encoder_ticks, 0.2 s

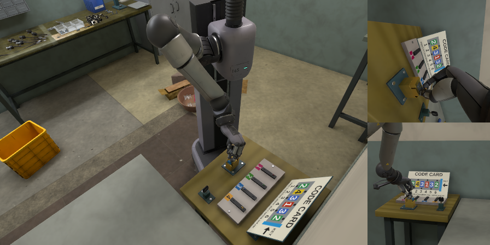R joints 145 34 8 141 14 52 -74, 441 -186 62, 31 -34 -89, 91 38 17, 0, tips 13 30 104, 14 47 106, 5 37 59, -8 34 52. Torso joints 705. Base. Camera 847 -413 695, -70 13 -70, 29 95 -11
3701,2436,2135,3657,2212,2635,1206,0,13,30,104,14,47,106,5,37,59,-8,34,52,705,0,0,2048

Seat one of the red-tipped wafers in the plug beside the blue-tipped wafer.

3721,2358,2146,3620,2345,2541,1152,0,13,34,103,14,43,104,5,37,59,-8,34,52,705,0,0,2048
